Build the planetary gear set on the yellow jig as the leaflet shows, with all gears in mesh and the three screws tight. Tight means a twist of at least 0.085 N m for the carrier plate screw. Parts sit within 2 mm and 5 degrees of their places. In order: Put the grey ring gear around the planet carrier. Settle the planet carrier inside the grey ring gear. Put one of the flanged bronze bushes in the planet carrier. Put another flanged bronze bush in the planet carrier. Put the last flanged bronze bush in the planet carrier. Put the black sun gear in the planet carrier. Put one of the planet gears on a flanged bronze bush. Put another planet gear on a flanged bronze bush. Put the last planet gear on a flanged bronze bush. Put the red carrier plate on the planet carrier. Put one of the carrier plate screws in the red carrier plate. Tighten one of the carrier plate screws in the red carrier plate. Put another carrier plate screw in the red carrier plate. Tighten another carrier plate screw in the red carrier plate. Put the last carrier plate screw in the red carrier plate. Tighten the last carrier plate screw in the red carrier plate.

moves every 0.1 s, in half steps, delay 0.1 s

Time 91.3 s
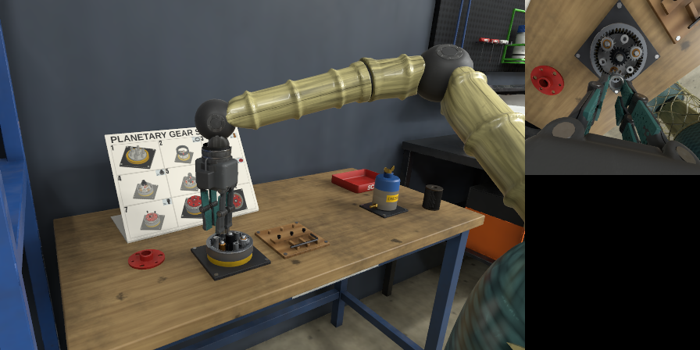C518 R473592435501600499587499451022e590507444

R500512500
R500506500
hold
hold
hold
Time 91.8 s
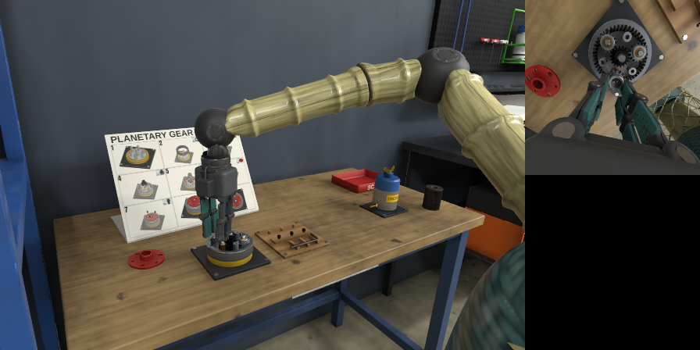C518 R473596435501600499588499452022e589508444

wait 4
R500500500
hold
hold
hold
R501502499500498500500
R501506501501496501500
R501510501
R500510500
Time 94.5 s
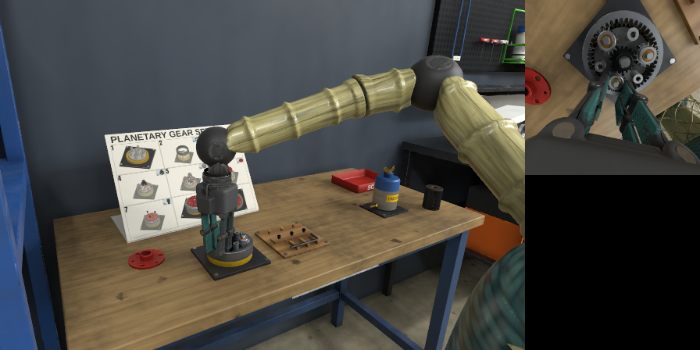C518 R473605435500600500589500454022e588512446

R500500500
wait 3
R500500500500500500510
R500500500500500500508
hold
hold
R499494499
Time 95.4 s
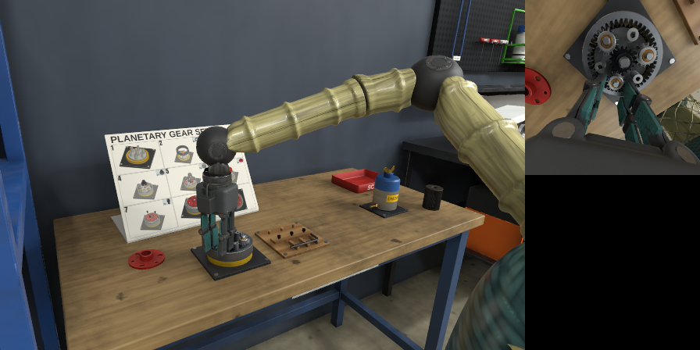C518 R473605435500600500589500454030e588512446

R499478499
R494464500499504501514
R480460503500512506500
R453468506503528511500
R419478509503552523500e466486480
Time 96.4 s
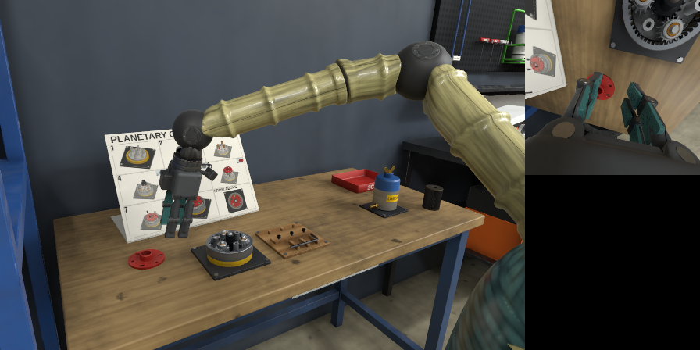C518 R444596439475597505534514407044e575506437

R416528512483560528500
R442534506486540520500
R467532504491524514500
R486524503496514510500
R497516500
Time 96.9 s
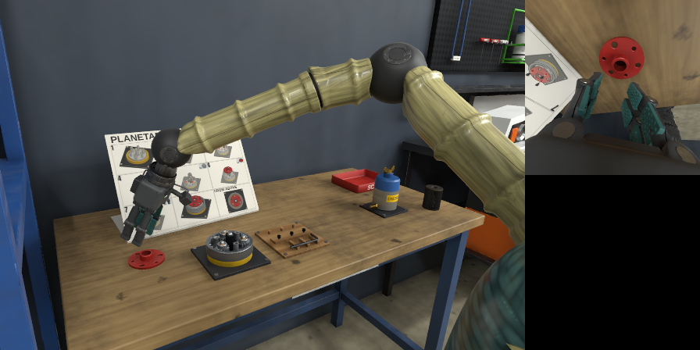C518 R424603442458590509483502402044e562507432

R499512499499502501500
hold
hold
R501498499
hold
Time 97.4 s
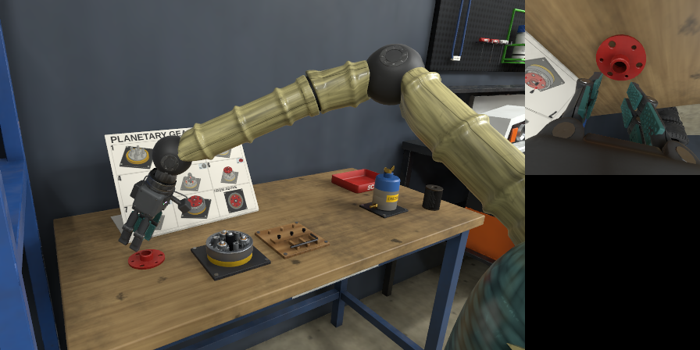C518 R424605442456589509480500402044e561508432

hold
R507510499
R514520497
R513528496e503504503
R509530497e499508504
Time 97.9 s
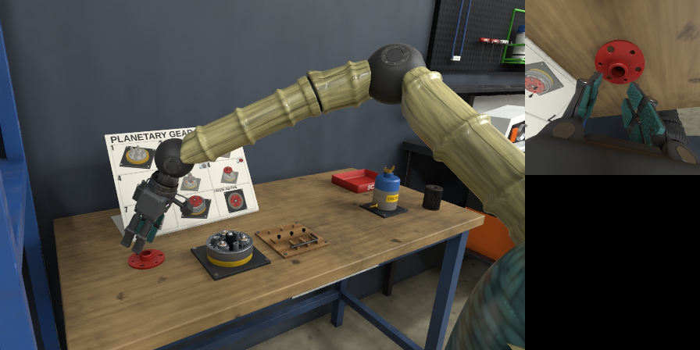C518 R426608442456589509480500402044e561508432

R504526499e494508503
R500516500e496504501
R499508499e497502500
hold
hold
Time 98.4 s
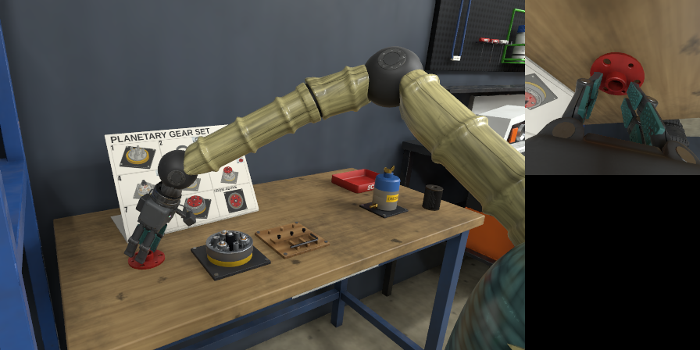C518 R426613441456589509480500402044e560509432

hold
R500498500500502500460
R500498500500502500460
R500500500500500500460
R500500500500500500469
hold
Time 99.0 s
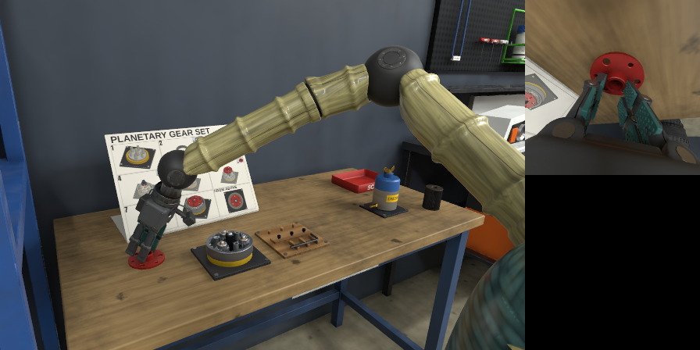C518 R426613441456589509479500402031e560509432

hold
R501488499
R501468499500502500500
R513440502500508500500e521470490
R530418502501514499500e537450481
R556418506501520499500
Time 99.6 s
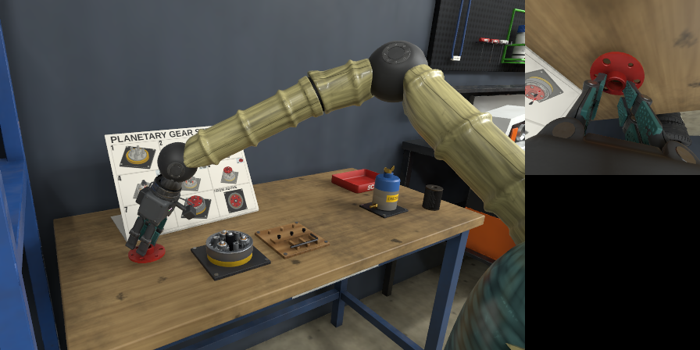C518 R427607441457589511476500403031e563505431

R583434508499524499500
R605454513497528500500
R617478514499530499500e578430463
R617492514500530500500e571438461
R613500513500528500500e563444458
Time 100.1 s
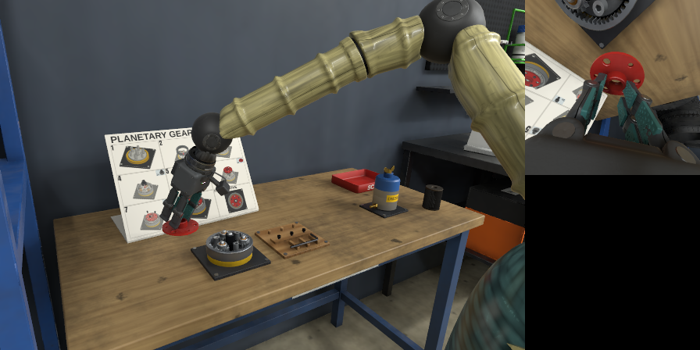C518 R451591444460589520454499411031e581486422

R597504511501522499500e553456462
R575508508501514499500e537470472
R554510506500510497500
R534508503499506499500
R520508500
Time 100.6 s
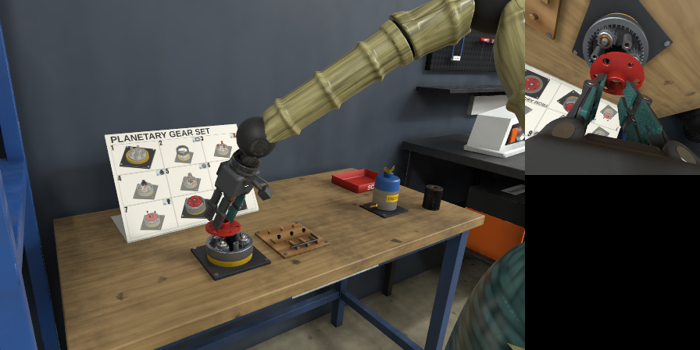C518 R475593447464589528438500421031e595475413

R510506502500502500500
R504504501
hold
hold
hold
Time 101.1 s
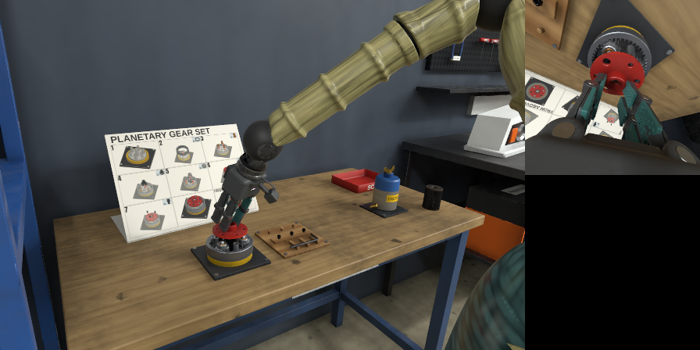C518 R477595448465589528438500422031e595474412

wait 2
R500500497
R499504499
R499508499
R500510500
R500510500
R499510499500502500500
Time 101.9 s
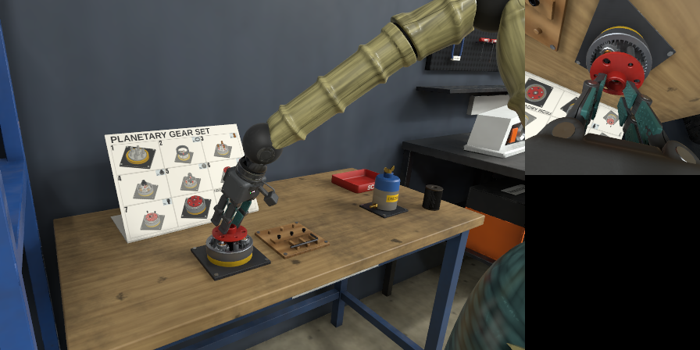C518 R477596448465589528438500422031e594474412

R500510497
R501508499
R501506499
hold
hold
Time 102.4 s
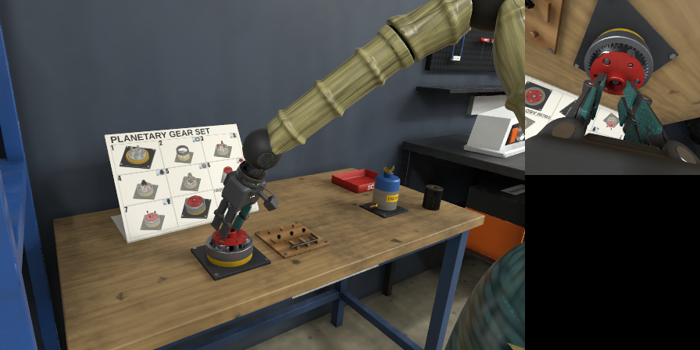C518 R477599448465589528437500422031e591474411

R500502500500500500510
R500502500500500500508
hold
hold
R499496499
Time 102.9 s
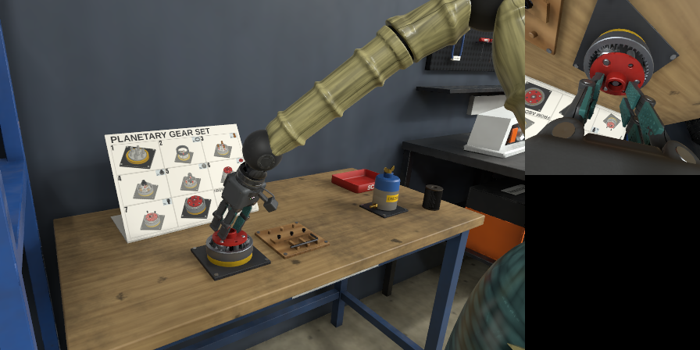C518 R477600448465589528437500422040e591474411

R499482499
R504468501500496497500e528502512
R518466513500490492500e549516536
R536472526499480484500
R556484543495466472500
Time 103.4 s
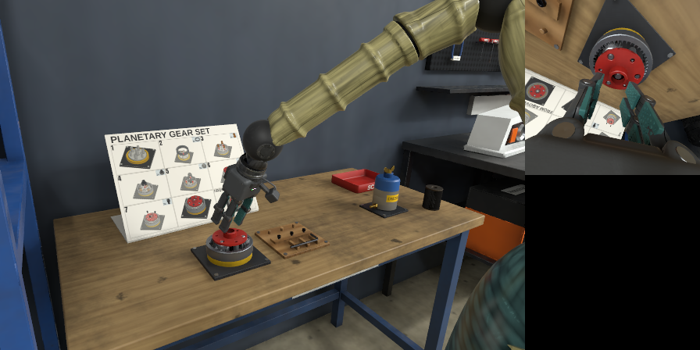C518 R479594448466590527440502420040e597475414

R571494553492454463479
R576512555486446460500e558576588
R574526550484442460500e539578580
R556542540486452469500e513564560
R534550526488464479500
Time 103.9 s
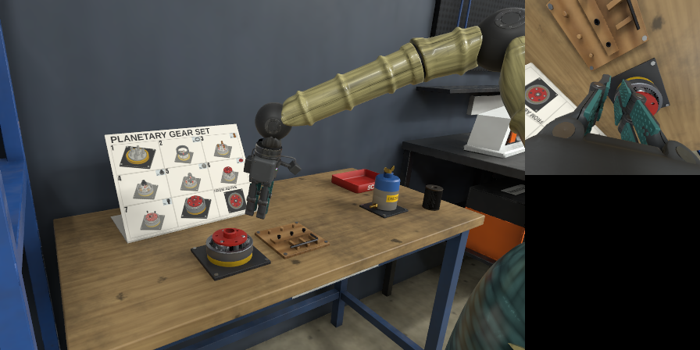C518 R497594462489599509481506402019e614493436

R515542510492476486500
R506530503496488493500
R501518499499494496500
R501512499
R500508500499498499500
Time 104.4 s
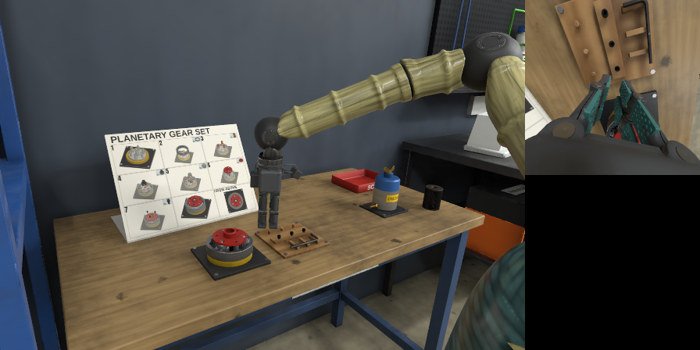C518 R502604465500600500502500400019e612501442

hold
hold
hold
R507508499
R516518499
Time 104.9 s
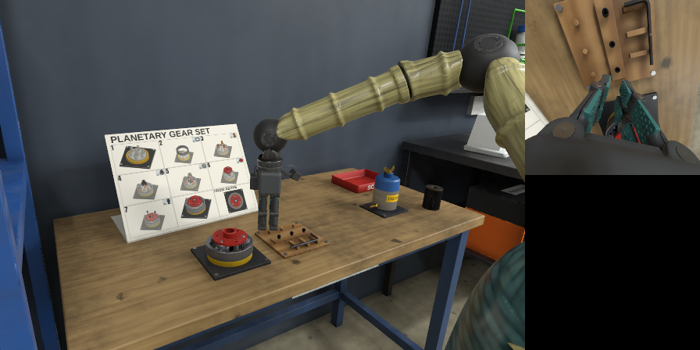C518 R502605465500600500503500400019e612501443

R516524499
R510526499
R503524500
R500516500
R500508500
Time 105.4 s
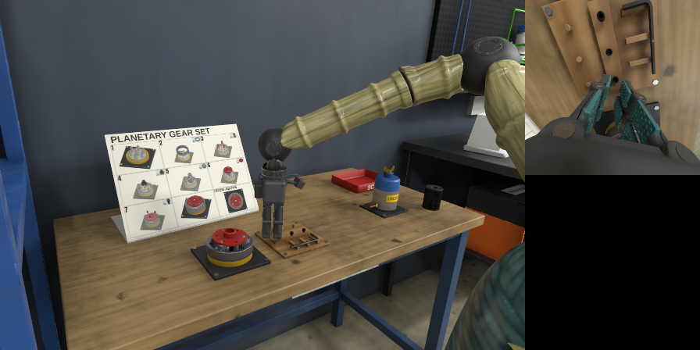C518 R505611465500600500503500400019e613503444

hold
hold
hold
R499498499500500500482
hold
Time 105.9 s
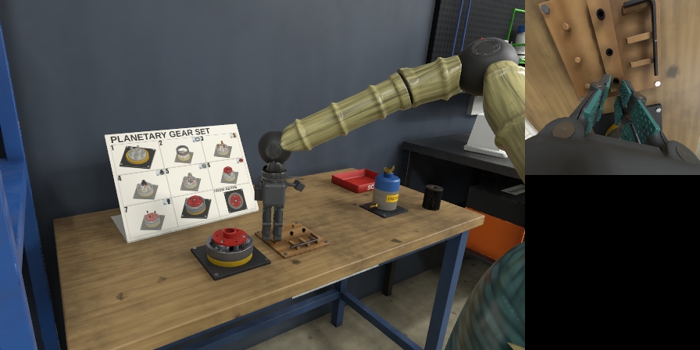C518 R505612465500600500503500400014e612503444

hold
hold
R500490500e506502500
R500474500500502500500e510494496
R499460499500518500500e506480486
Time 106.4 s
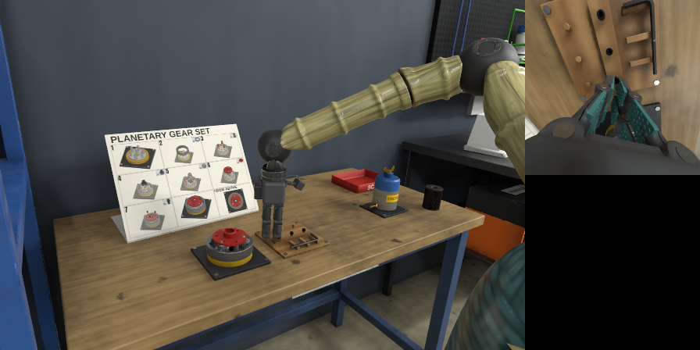C518 R505611465500600500503500400008e613503444

R494452497501544499500e496466473
R487452496501566499500e481456463
R479456493500584500500e467450454
R470464490500594500500e453450451
R462474490500596500500e443454450
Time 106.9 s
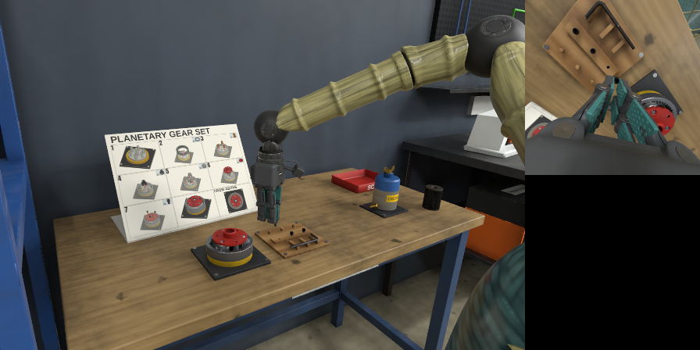C518 R501598464500600500441500420008e607491433

R459484490501596499500e434458450
R458494488501596499500
R456496487501590501500
R459500487501584501500e434478450
R463500488501570501500e443486458
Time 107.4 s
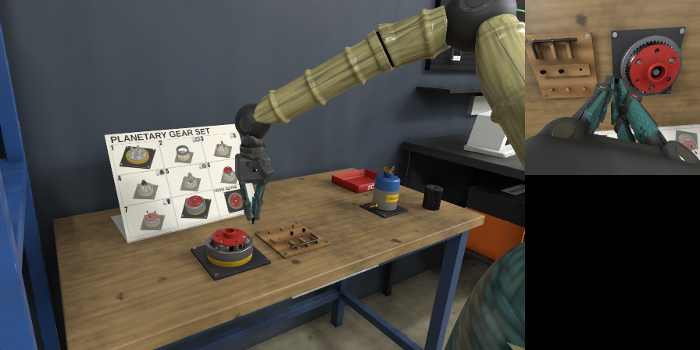C518 R490596461501600500401501487008e591483422

R469502491500554500500e452490468
R475502494500538500500
R480506494501526501500
R489506497501516501500
R494504497500510500500
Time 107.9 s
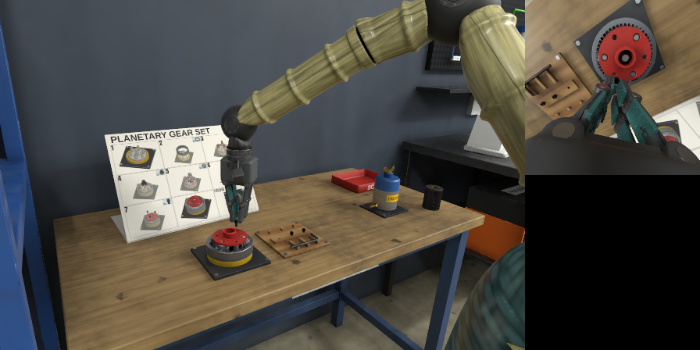C518 R483597459500600501404500528008e578480413

R497504497
R499502499500502500500
R500500500
hold
hold
hold
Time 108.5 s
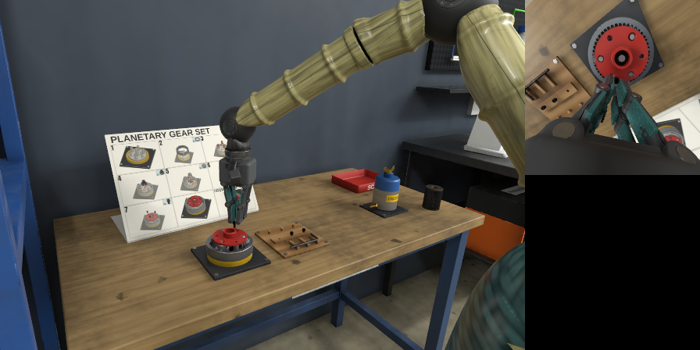C518 R483598459500600500405500531008e577480412

R501500499
R506504497499500501500
R509506497
R509506497
R503508497
R501510499
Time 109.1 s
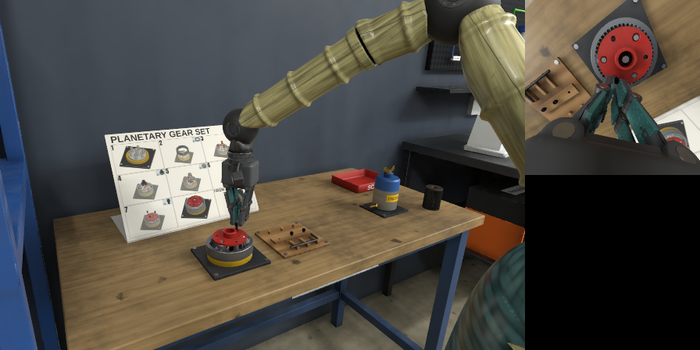C518 R484599459500600500405500531008e578480413

R500510500
R500510500
R500508500
R500510500
R500500500
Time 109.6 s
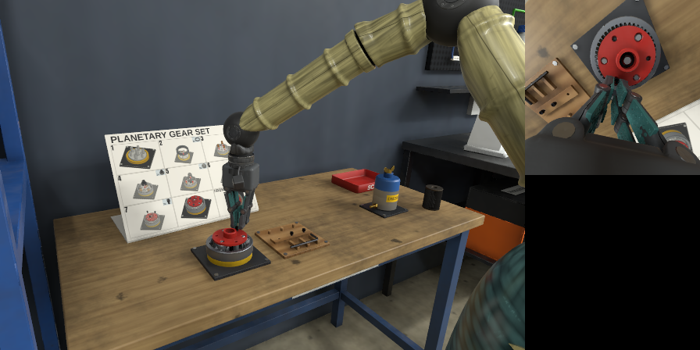C518 R484601458500600500405500531008e577481414

hold
hold
hold
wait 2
R500500500500500500510
R500500500500500500506
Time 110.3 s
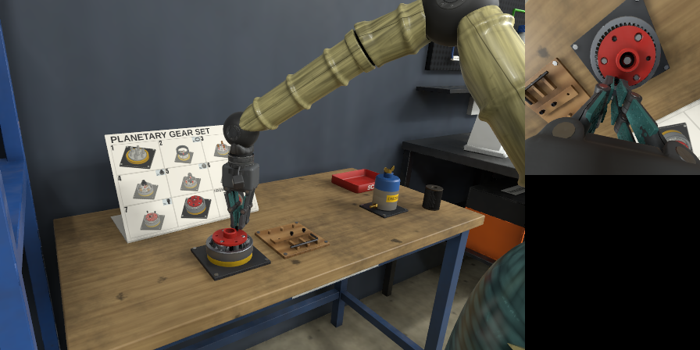C518 R484601458500600500405500531008e577480413

hold
hold
R499502499
R499508499
R500510500
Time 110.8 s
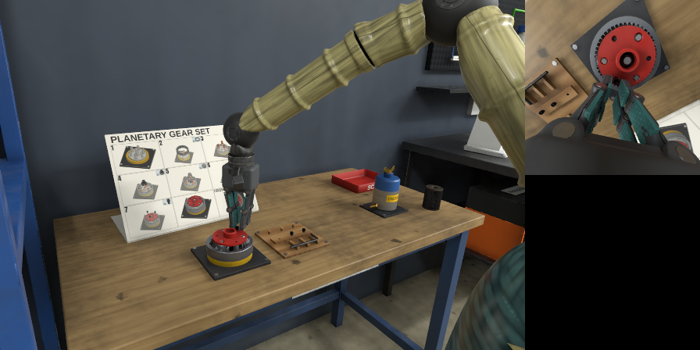C518 R484601458500600500405500531014e577481413

R500506500
hold
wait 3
R500498500
R501496499500506500493
R507496496500538500486
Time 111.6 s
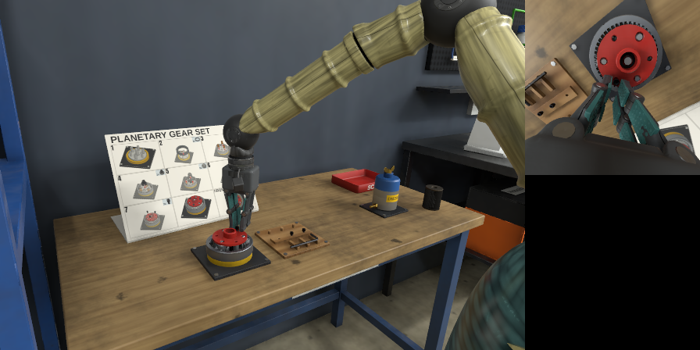C518 R484602459500600499405500532014e577481414

R511498492500574500500e474478453
R513498490499590499500e467476443
R511496486499590499500e460476436
R509496486500590497500e456480432
R506496486500578497510e460486442
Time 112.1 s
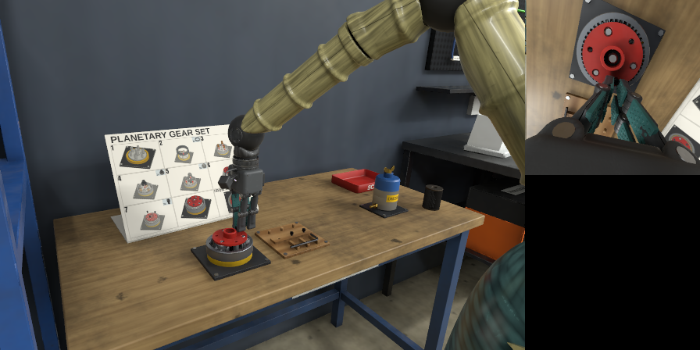C518 R487602456499600499450500586008e570476401

R500496497500504500506e499498496
R494498511500426500500e537512556
R491502520500392500500e551526581
R486504517500386500500
R480500508500384500500
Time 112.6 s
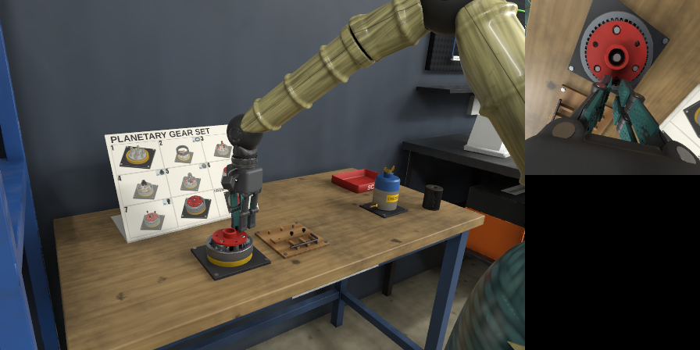C518 R486602458500600499422500563015e572477405

R479498504500386500500e540538575
R480502503499386501500e539542574
R484502501499402501486e529538556
R497500497500484500500e506508509
R511498497500570500500
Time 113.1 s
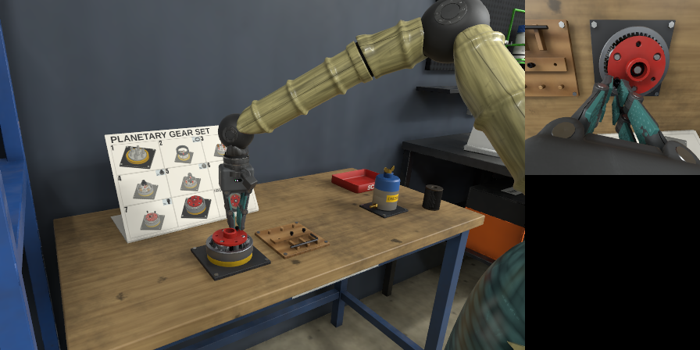C518 R481602459500600499404500473009e582487424

R518498496500608500500
R520496492501616499500e463458427
R519496488500616497500
R516496485499616499500
R513496482499616499500e446472416
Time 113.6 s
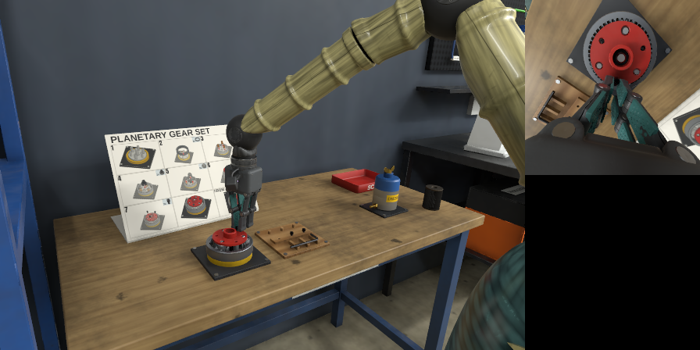C518 R486602458499600499426500567009e574478408

R507496482500600497510e451480427
R500496494500520497505
R493496510500432500500
R491500520499394501500
R488502517499386501500e551532584
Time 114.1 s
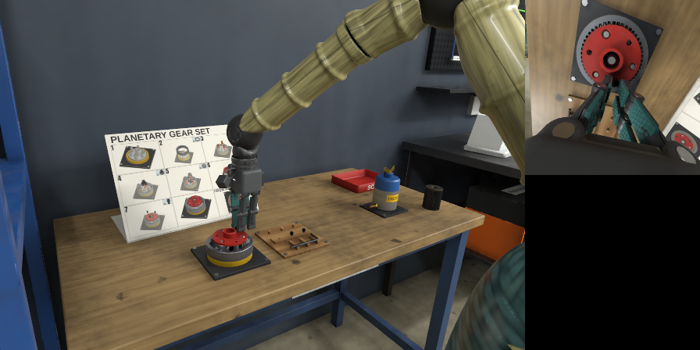C518 R487601457500600500437500578014e569475400

R481500510500386500500e548538581
R480500505500386500500e540540575
R480502503500386500500e536542568
R482500498500402503486e528536554
R497500497499484501500e506506509
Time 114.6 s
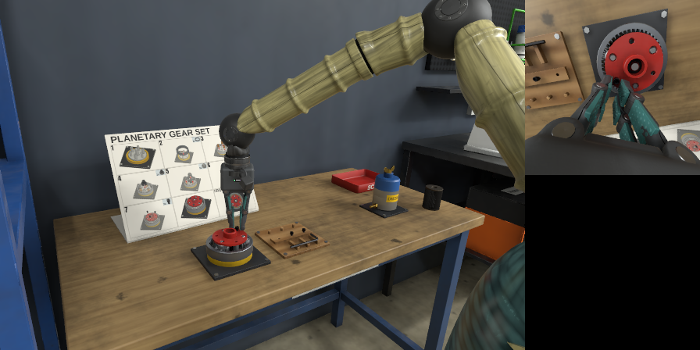C518 R482602459500600499402500482014e581485421

R513498499500570500500
R518498496501608499500e470460437
R520498492500616497500e464460432
R520498489499616499500e457462424
R516496485500616497500e450464417
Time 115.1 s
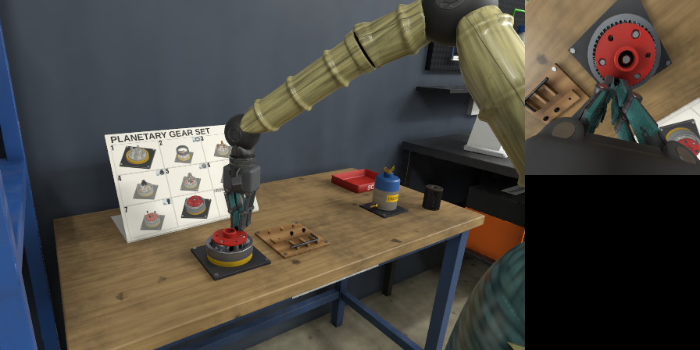C518 R485602458499600499413500549009e577480413

R513496482500616497500e445472414
R507496482499600499510e450480423
R500496494499520499505e490496484
R493496510500432500500
R493502521500394500500e549524578
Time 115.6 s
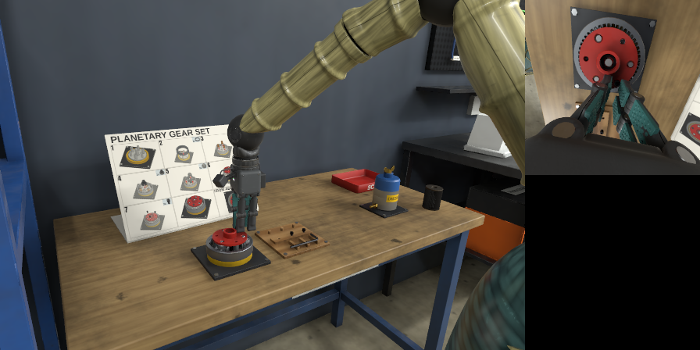C518 R487601456500600499446500584014e569475401

R488504517500388500500e548532581
R480500508500386500500e544536577
R479498504500386500500e539540571
R480500503500386500500e535542567
R483502500499402501486e528538554
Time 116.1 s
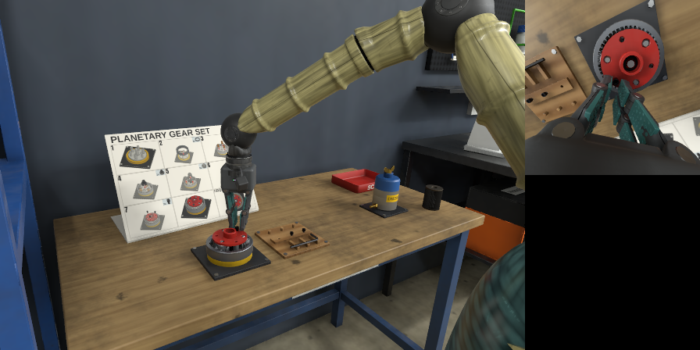C518 R482601459500600499400500491014e581486421

R496500499499484501500e507506510
R513498499500570500500
R520498497501608499500e471458439
R520496492501616499500e466458430
R519496488499618499500
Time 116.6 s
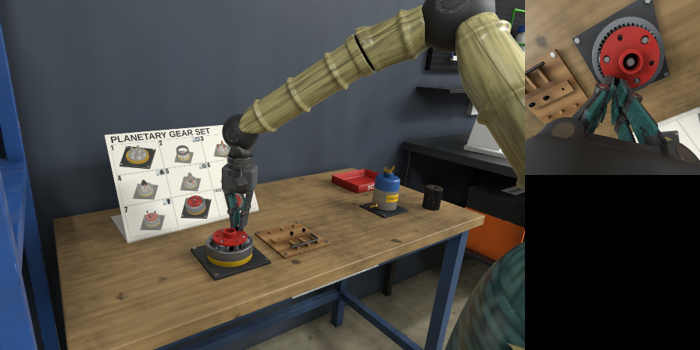C518 R485602458499600499408500540009e577480413

R516496485499616499500
R513496482500614497500e446472416
R507496482500598497510e451480427
R500496494499518499505
R493496510499432499500
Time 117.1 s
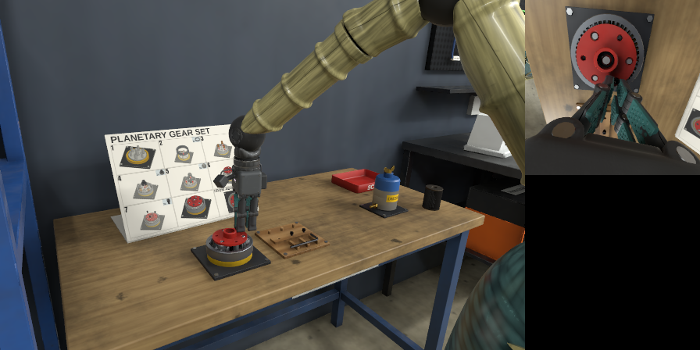C518 R488602455500600500469500595012e567474396

R491500520500392500500e550526580
R487502515500386500500e553534586
R481500510500386500500
R480500505499386501500
R480502503499386501500e536542568
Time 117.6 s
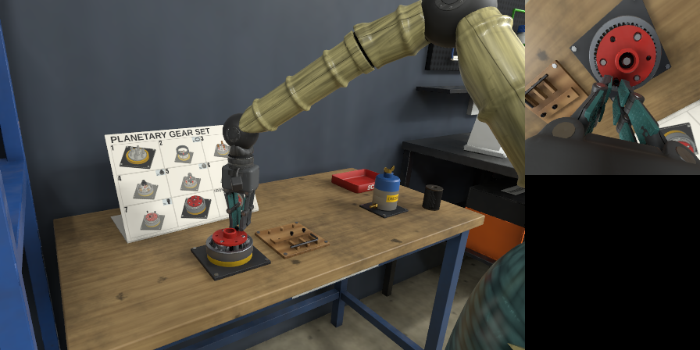C518 R483602458500600499401500513014e579483418

R483500500501402501486e528538557
R496500499500482500500
R511498497500570500500
R520498497500608500500e473458437
R520498492500616500500e467460432
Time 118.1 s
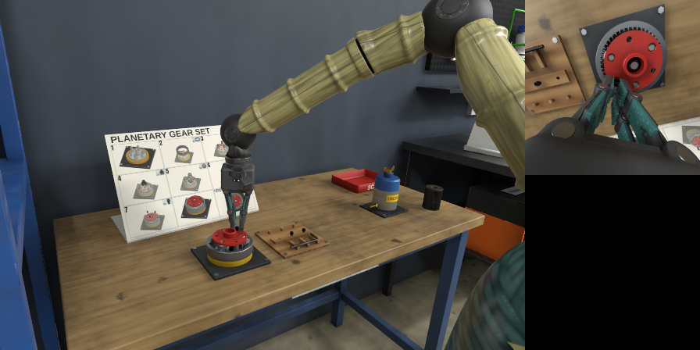C518 R484602459499600499402499519009e579483417

R519498488499618499500e459462423
R516496485500618497500e450464417
R513496482500614497500
R509496480499606499500
R503496486499568499500
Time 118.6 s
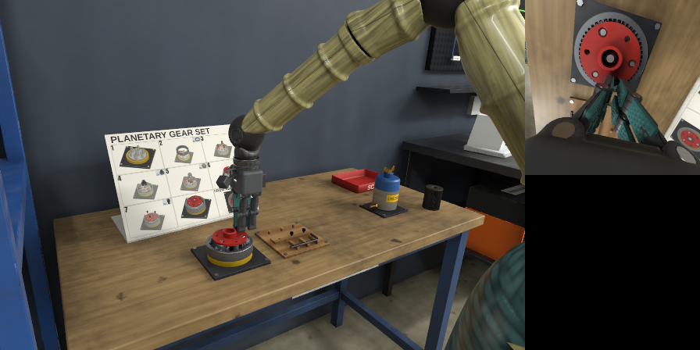C518 R488602456499600500461500592009e569475400

hold
hold
hold
R496496507499452501510e532508541
R491496514499404501505e556518577
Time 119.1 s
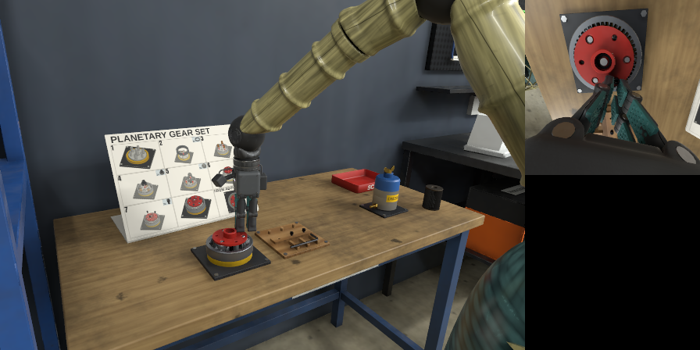C518 R488602455500600500475500597009e564474393

R490498518499386501500e558524586
R487500515501386501500e550532583
R479500510501386501500e546536578
R480500505499386501500e540540573
R480500503499386501500e535544567
